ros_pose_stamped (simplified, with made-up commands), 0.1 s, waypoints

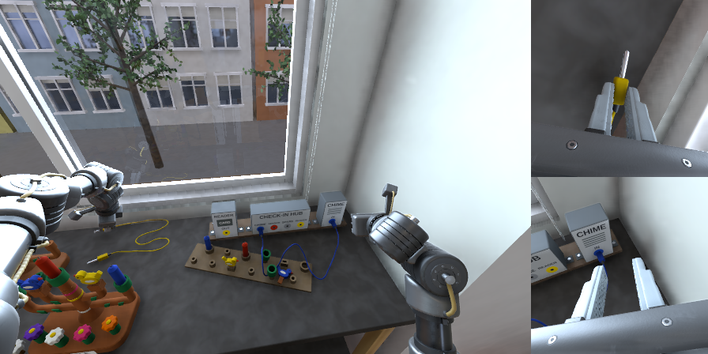R 625 -154 220, 82 1 -57, 11 -98 15, 30. L 546 742 38, 5 46 -88, 73 59 35, 15. Base. Camera 137 22 660, 80 19 -57, 24 -97 0
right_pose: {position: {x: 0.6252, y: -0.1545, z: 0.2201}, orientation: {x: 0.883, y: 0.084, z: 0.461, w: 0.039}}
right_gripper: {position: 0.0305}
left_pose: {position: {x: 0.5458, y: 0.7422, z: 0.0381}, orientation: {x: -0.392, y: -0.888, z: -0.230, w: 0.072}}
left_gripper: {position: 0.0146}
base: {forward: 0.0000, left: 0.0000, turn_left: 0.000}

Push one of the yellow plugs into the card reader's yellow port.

right_pose: {position: {x: 0.6245, y: -0.1550, z: 0.2205}, orientation: {x: 0.882, y: 0.084, z: 0.461, w: 0.039}}
left_pose: {position: {x: 0.5311, y: 0.6582, z: 0.0876}, orientation: {x: -0.541, y: -0.814, z: -0.199, w: 0.073}}
left_gripper: {position: 0.0000}
base: {forward: -0.0001, left: 0.0000, turn_left: 0.000}
